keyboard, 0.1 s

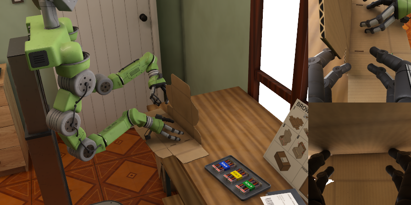R 18 1033 1657, 80 52 29, -33 0 94, 105, tips 18 -61 146, 18 60 146, -18 60 146, -18 -60 147. L -33 964 1844, 25 72 -64, -92 -4 -40, 46, tips 18 25 147, 18 -37 149, -18 -24 147, -18 24 147. Base. Camera 1842, -4 46 89, 100 8 0

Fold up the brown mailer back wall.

L> d6 f11 s14 i1 e1 l1 x15 index 0 3 0
